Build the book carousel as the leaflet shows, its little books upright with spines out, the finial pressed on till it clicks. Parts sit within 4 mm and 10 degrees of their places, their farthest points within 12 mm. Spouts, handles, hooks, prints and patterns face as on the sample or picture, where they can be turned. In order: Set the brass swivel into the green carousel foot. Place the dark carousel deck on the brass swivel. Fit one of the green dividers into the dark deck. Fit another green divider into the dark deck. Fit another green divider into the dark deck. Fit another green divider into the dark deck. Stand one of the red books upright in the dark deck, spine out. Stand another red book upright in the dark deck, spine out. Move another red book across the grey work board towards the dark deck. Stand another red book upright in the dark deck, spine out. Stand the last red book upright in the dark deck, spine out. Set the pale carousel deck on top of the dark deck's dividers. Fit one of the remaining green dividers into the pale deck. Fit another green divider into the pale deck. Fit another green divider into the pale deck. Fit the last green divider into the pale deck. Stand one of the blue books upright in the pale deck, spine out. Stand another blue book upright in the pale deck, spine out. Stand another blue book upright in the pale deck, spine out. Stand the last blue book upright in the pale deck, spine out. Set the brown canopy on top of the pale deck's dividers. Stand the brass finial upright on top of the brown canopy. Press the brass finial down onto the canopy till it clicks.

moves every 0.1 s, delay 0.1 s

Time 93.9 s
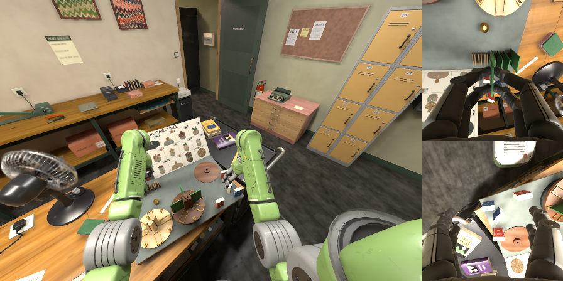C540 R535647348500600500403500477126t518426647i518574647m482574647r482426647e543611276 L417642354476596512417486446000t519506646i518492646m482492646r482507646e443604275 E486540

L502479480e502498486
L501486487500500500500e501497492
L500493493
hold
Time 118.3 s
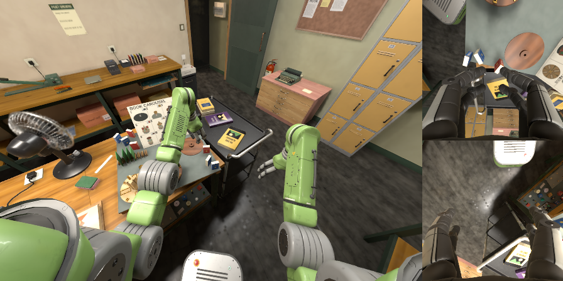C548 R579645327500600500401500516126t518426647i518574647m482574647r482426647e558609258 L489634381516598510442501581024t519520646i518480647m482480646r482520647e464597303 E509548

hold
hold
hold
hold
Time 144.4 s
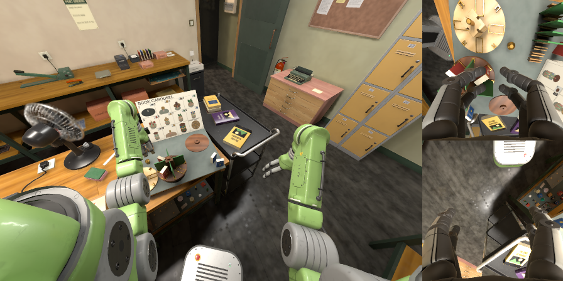C548 R581645326500600500402500518126t518426647i518574647m482574647r482426647e559609257 L420643362505600502449501586024t519520647i518480647m482480646r482520647e440604291 E510548

L500499498
hold
hold
B502502500
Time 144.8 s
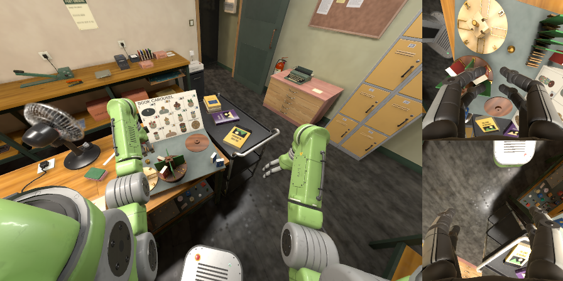C548 R581645326500600500402500518126t518426647i518574647m482574647r482426647e559609257 L420642362504600501444501583024t519520647i518480647m482480646r482520647e441603291 E510548

B507508500
B514517500
B521527500
B528536500
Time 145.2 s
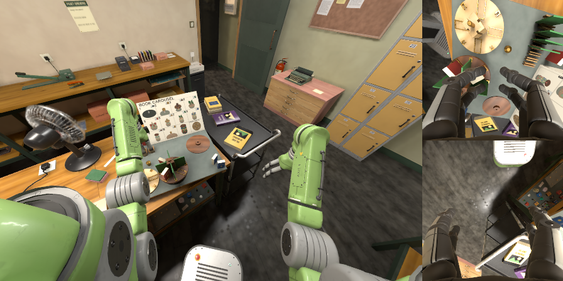C548 R580646327499600500402499518126t518426647i518574647m482574647r482426647e558609258 L419641363503600502444500583024t519520647i518480647m482480646r482520647e440603292 E510548

B534543500
B538548500
B540551500
B541552500
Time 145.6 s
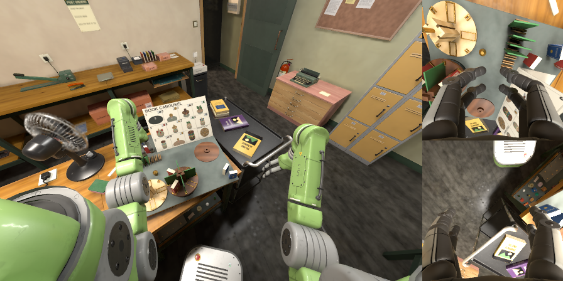C548 R581646326500600500402500518126t518426647i518574647m482574647r482426647e559609257 L420643362504600501444501583024t519520647i518480647m482480646r482520647e441603291 E510548

B540550500
B537547500
B533542500
B529536500
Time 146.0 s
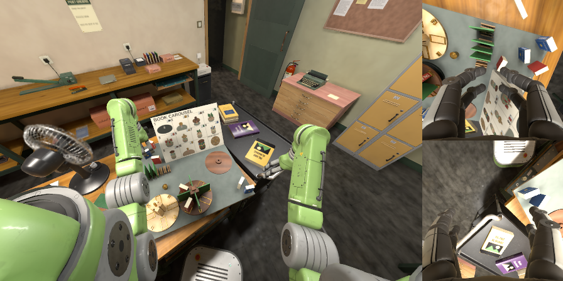C548 R581645325500600500402500518126t518426647i518574647m482574647r482426647e560609255 L420643361504600501444501583024t519520647i518480647m482480646r482520647e441603289 E510548

B523529500
B515520500
B507509500
hold
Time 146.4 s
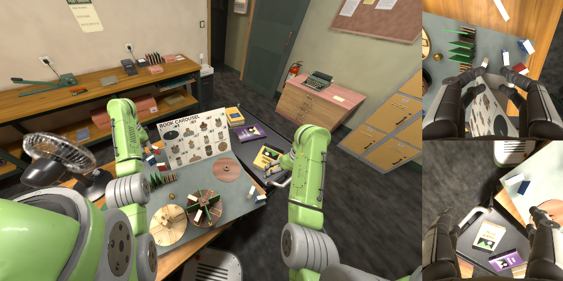C549 R582645325500600499402500518126t518426647i518574647m482574647r482426647e561608254 L421643360504600501444502583024t519520647i518480647m482480646r482520647e443603288 E510548

hold
hold
L499500500
hold
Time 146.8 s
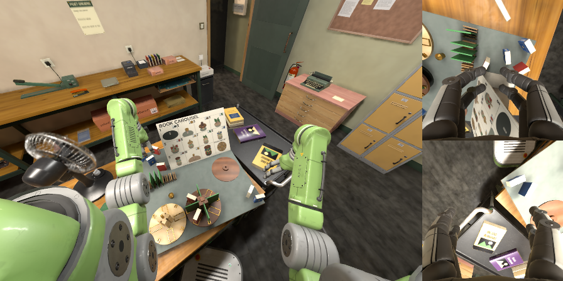C548 R581645326499600500402499518126t518426647i518574647m482574647r482426647e558609258 L419642362503600502444500583024t519520647i518480647m482480646r482520647e440603292 E510548

hold
hold
hold
hold
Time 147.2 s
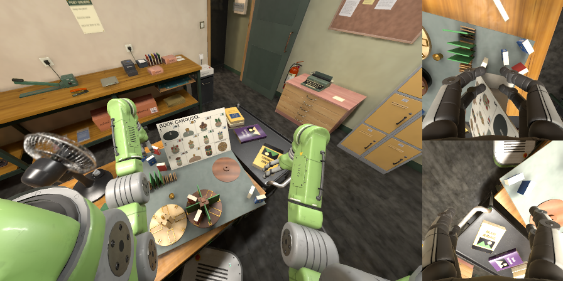C548 R581645326500600500402500518126t518426647i518574647m482574647r482426647e560609256 L420642361504600501444501583024t519520647i518480647m482480646r482520647e441603290 E510548

hold
L504503497500494501500t500504500i500496500m500496500r500504500
L506509498499486502500t500509500i500490500m500491500r500509500e504504498
L508515496498478502500t500514500i500485500m500486500r500514500
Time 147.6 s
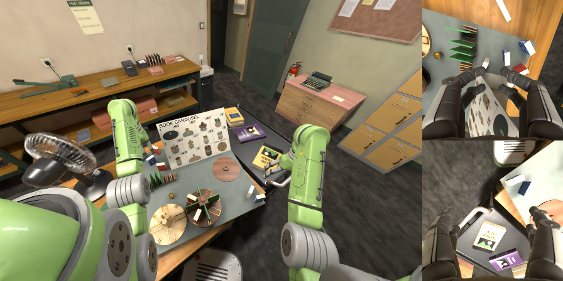C548 R581645326500600500402500518126t518426647i518574647m482574647r482426647e559609257 L420643361503600501439501579027t519522647i518479647m482478646r482522647e441604291 E510548

L511517494497472503500
L513518491496469503500e508510496
L513516489496467503500e507504495
L514514488496466502500e506504496
